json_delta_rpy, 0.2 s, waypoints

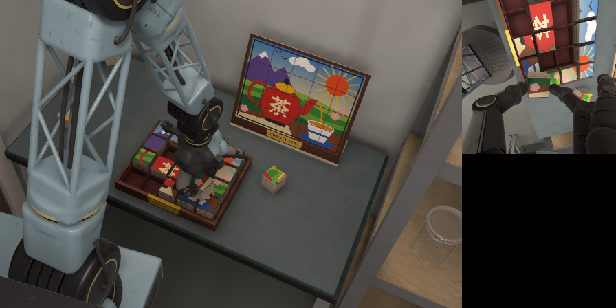R 452 -112 140, 9 -4 -99, 91 -41 10, 41, tips 0 -34 176, 30 113 166, 0 30 178, -30 114 166. Base. Camera -281 -322 1242, 60 12 -79, 27 -96 6

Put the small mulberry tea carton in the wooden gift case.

{"arm": {"position": {"x": 3.0, "y": 33.5, "z": -0.6}, "rotation": {"roll": -0.1, "pitch": 0.0, "yaw": -11.9}, "grip": 0.17, "thumb": {"thumb_x": 0.0, "thumb_y": 2.1, "thumb_z": -0.1}, "index": {"index_x": 0.0, "index_y": -0.1, "index_z": 0.1}, "middle": {"middle_x": 0.0, "middle_y": -3.0, "middle_z": 0.0}, "ring": {"ring_x": 0.0, "ring_y": -0.1, "ring_z": 0.1}}, "base": {"forward": -0.1, "left": 0.0, "turn_left": 0.0}}
